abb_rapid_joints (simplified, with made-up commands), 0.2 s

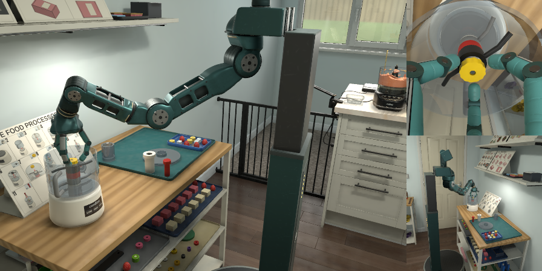R joints -42 55 63 -23 -94 -138, 531 367 208, -11 4 -99, -99 11 11, 45, tips 0 -30 152, 26 15 151, -28 16 152. Torso joints 682. Base. Camera -258 1192 699, 35 -87 -35, -93 -38 2
MoveAbsJ [-41.9,55.2,63.5,-23.4,-93.6,-138.0], v10, fine, tool0;
g_MoveTo 44.5;
Set_thumb [0.0,-30.3,152.0];
Set_index [25.6,14.8,151.4];
Set_middle [-27.5,15.9,151.7];
Set_torso [682.3];
Set_base [0.0,0.0,0.0];

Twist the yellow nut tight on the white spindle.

MoveAbsJ [-39.9,52.9,68.4,-9.1,-88.2,-163.1], v300, fine, tool0;
g_MoveTo 47.8;
Set_thumb [0.0,-32.1,152.3];
Set_index [27.6,15.8,151.9];
Set_middle [-28.3,16.2,151.7];
